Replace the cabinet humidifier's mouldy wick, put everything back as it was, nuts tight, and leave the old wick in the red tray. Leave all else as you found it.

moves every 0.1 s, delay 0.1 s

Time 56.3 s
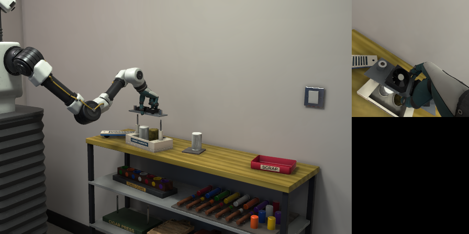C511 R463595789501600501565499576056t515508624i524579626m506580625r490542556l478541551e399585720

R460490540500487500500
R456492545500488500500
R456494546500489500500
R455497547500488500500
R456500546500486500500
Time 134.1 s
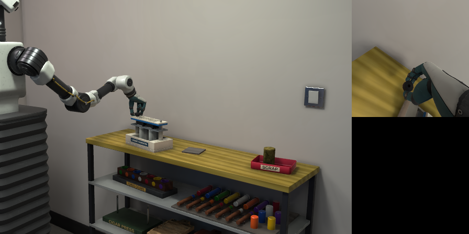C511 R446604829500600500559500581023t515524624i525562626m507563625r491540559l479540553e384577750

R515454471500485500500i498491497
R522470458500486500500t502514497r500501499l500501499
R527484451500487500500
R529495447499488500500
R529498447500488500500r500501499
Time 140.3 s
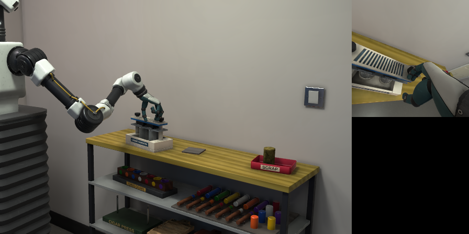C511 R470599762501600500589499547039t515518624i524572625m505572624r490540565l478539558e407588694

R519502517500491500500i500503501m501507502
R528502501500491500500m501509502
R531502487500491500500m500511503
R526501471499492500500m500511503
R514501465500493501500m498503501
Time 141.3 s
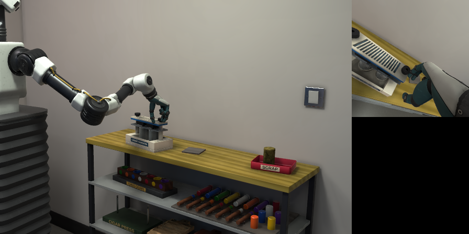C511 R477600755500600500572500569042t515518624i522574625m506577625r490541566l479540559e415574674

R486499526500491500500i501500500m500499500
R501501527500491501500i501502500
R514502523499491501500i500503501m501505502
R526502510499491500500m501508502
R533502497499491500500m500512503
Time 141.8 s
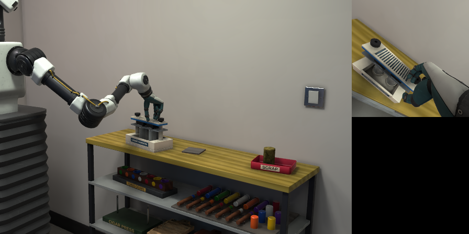C511 R473600766500600500561500579038t515518624i524575625m507567623r490541566l479540559e414580688

R534501481499492499500m500513503
R525502471500493500500m498503501
R508499469500493500500m499500500
R495498471500492500500i499494499m499496499
R497498478499491500500i500492499m500495499
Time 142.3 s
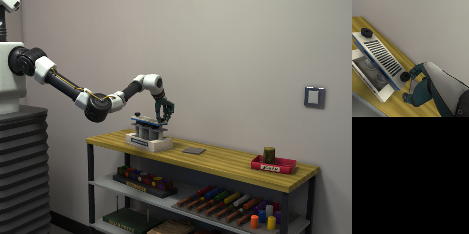C511 R485601757500600501550500587048t515518624i523583626m507580626r490541566l479540559e419570677

R508497487500491500500i501491499
R516498509500492500500i501495500
R516499530500492500500i500500501
R498500541500492500500i500502500
R479499536499492499500i500502500
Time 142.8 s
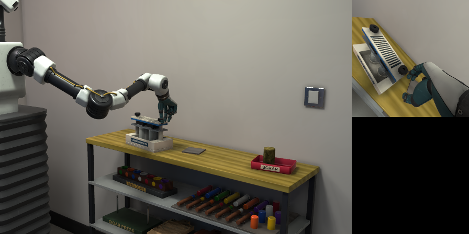C511 R489601759499600501537500593041t515518624i524574626m507576625r490541566l479540559e420571691

R476498520499494499500
R485497506
hold
hold
hold
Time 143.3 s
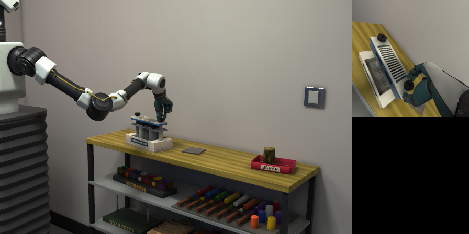C511 R482601766500600500530500595042t515518624i524575625m507576625r490541566l479540559e418574694

hold
hold
R498498501
hold
hold
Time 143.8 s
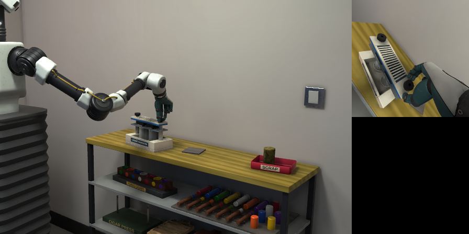C511 R482601767500600500531500595042t515518624i524575625m507576625r490541566l479540559e418574694

hold
R499497500t500504500i500495500m500495500
R499496500
Rt500504500i500495500m500495500
R499498499t500504500i500495500m500495500
R499499499i500495500m500495500
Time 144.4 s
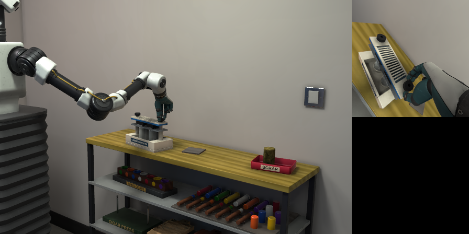C511 R483601767500600500531500595032t515523624i524569625m507570625r490541566l479540559e418574695

Rt500504500i500495500m500495500
Rt500504500i500495500m500495500
R498498500t500501500i499500500m500499500
Rt501505499i499497499m499497499
R498498499500503500500t501512497i499494498m499495497r500500497l500500498
R498499499500519500500t502517495i499491497m499492496
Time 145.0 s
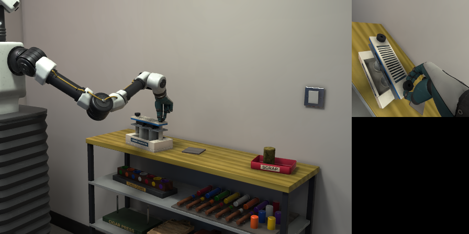C511 R483601767500600500531500595024t515526624i524565625m506565625r490541565l479540559e418574695

R498499499500537500500m500492497r500500497l501500497
R498498500500551500500t502516496i499491498m500491497r500500497
R499498500500558500500l501501498
R499498500500561500500t504515496r500500497l500501498
R499498499499562500500t506515496l500500498
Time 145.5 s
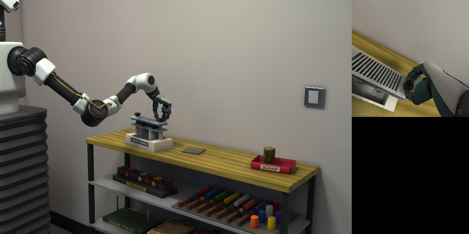C511 R483601767499600501589500545022t510527624i525563625m507566625r490541561l479540555e409584703

R499498499499563500500t508516496i498493498r500501497l500500498
R499498499499562500500
R498498499499548499500t513515497r500501497l500501498
R498497500499526499500
Rt517514497i497493498m499491497r500501498
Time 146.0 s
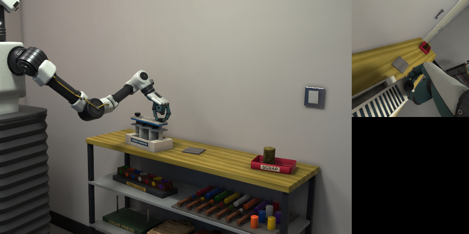C511 R483601767500600500593500464020t506529623i525563625m507565625r490541557l478541552e403582726

hold
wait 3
R498497499
Rt518515496i498492497m499490496r500501500l500501499
hold
hold
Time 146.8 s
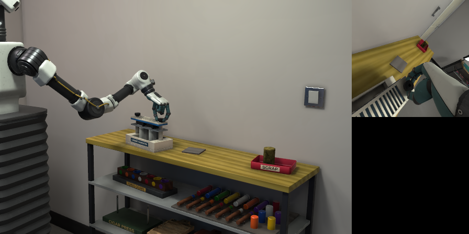C511 R483601767500600500593500464020t506529623i524563625m506565625r490543556l478542551e403582726

R498498499t513510498i498494498m500493497
Rt501503500i499498500m500499500
Rt498499500i500501500m500502500
R498496500t498497500i500503500m500504500
R498491499t500495500i500506500m500506500r500499500l500499501
R499484499t505482501i500519500m500517500r500500503l501498503
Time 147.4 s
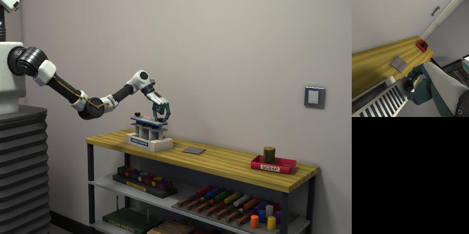C511 R483601767500600500593500463025t506526623i524566625m506567625r490543556l478542551e403582726

R499479499500496500500t507482501i500520500m500518500r500498505l501498506
R499476500500491500500t507487501i499514500m500513500r500499504l501499504
R498475499500485500500t504495500r500497504
R498473499500482499500t502499500r500498504l500500502
R498473499500480500500l500500503
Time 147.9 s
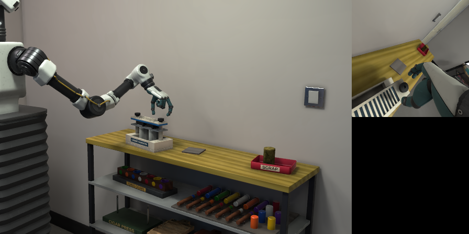C511 R483591767500600500597500476062t514508625i523586626m506585625r490540562l479540556e406580724

R499474500500480500500t501500500l500500502
R499477500500482500500r500501501l500500502
R498482500500486500500r500501501
R498489500500492500500r500501501
Rr500500501l501499501
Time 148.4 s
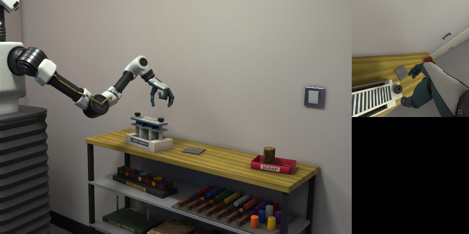C511 R483581767500600500600500504062t515508624i523586626m506585625r490540565l478540559e410578720

hold
hold
R498498499
hold
hold
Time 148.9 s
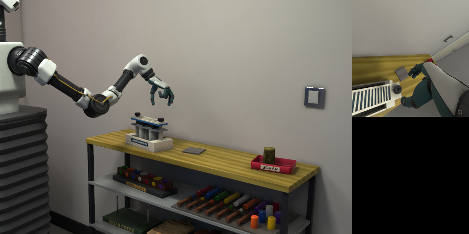C511 R483581767500600500600500505062t515508624i523586626m506585625r490540566l479539560e410578720

hold
hold
hold
hold
hold
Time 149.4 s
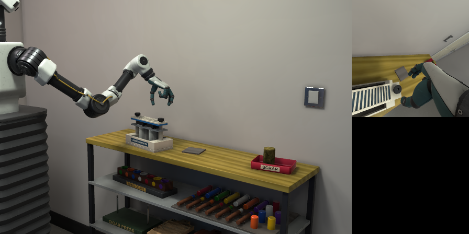C511 R483581767500600500600500505062t515508624i523586626m506585625r490540566l479539560e410578720

done
